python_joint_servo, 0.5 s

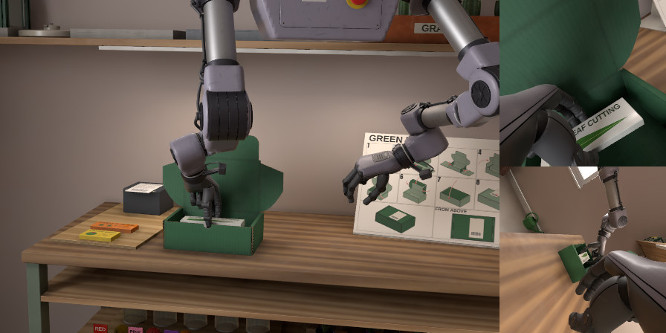R joints -50 15 129 67 -58 -110, 156 -156 134, 40 23 -89, -3 97 24, 26, tips 15 26 124, 22 67 125, 5 67 125, -11 40 66, -27 38 60. L joints -36 -1 115 22 -47 -29, 238 206 64, -3 -10 -99, -94 34 0, 40, tips 15 -20 124, 23 -75 125, 5 -75 125, -12 -43 55, -28 -40 51. Torso joints 623. Base. Camera -1378 348 495, 97 -14 -18, -14 -99 2
right.servo_j([-0.870, 0.266, 2.260, 1.162, -1.013, -1.918])
right.gripper.move(0.026)
right.move_thumb(0.015, 0.026, 0.124)
right.move_index(0.022, 0.067, 0.125)
right.move_middle(0.005, 0.067, 0.125)
right.move_ring(-0.011, 0.040, 0.066)
right.move_little(-0.027, 0.038, 0.060)
left.servo_j([-0.636, -0.024, 2.009, 0.379, -0.820, -0.510])
left.gripper.move(0.040)
left.move_thumb(0.015, -0.020, 0.124)
left.move_index(0.023, -0.075, 0.125)
left.move_middle(0.005, -0.075, 0.125)
left.move_ring(-0.012, -0.043, 0.055)
left.move_little(-0.028, -0.040, 0.051)
torso.move(0.623)
base.move(0.000, 0.000, 0.000)

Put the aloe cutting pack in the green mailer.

right.servo_j([-0.869, 0.267, 2.259, 1.164, -1.013, -1.918])
right.move_thumb(0.015, 0.027, 0.124)
right.move_middle(0.005, 0.067, 0.126)
right.move_ring(-0.011, 0.040, 0.067)
left.servo_j([-0.584, -0.014, 1.838, 0.435, -0.708, -0.573])
left.gripper.move(0.041)
left.move_thumb(0.015, -0.019, 0.124)
left.move_index(0.023, -0.076, 0.125)
left.move_middle(0.005, -0.076, 0.125)
left.move_little(-0.027, -0.040, 0.051)
